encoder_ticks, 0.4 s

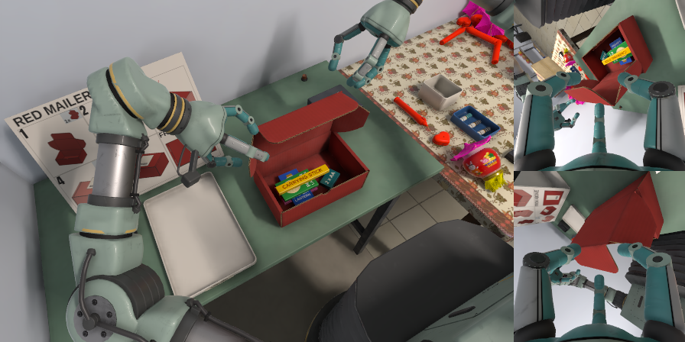R joints 102 32 -77 72 -84 103 -8, 553 -76 273, -8 68 -73, -93 -32 -19, 62, tips 0 -39 146, 34 19 147, -34 19 146. L joints 96 46 -66 81 -94 123 87, 492 191 261, -17 -64 -75, 10 75 -66, 62, tips 0 39 147, 34 -20 147, -34 -19 147. Torso joints 239. Base. Camera 163 302 707, 52 -19 -83, -45 -89 -8
3214,2411,1178,2863,1096,3215,1957,62,0,-39,146,34,19,147,-34,19,146,3146,2570,1299,2969,976,3443,3041,62,0,39,147,34,-20,147,-34,-19,147,239,0,0,2048

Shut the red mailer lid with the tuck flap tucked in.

3125,2471,1223,2874,1170,3182,2009,62,0,-39,146,34,20,147,-34,20,147,3082,2524,1325,2801,1026,3409,3179,62,0,39,147,35,-20,147,-33,-20,147,239,0,0,2048
